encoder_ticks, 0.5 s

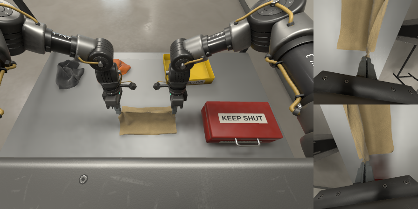R joints 91 7 -122 97 -59 13 88, 417 -82 127, -28 0 -96, 96 1 -28, 2. L joints 91 21 -123 104 -61 9 81, 416 181 126, -27 0 -96, -96 -1 27, 2. Torso joints 854. Base. Head 0 61. Camera 116 0 732, 48 0 -87, 0 -100 0
3080,2124,662,3147,1377,2198,3053,2,3084,2287,650,3228,1359,2155,2968,2,854,0,0,2048,2049,2742

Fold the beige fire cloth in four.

3023,2071,613,2927,1385,2300,2914,0,3027,2228,619,3012,1366,2248,2836,4,854,0,0,2048,2048,2742
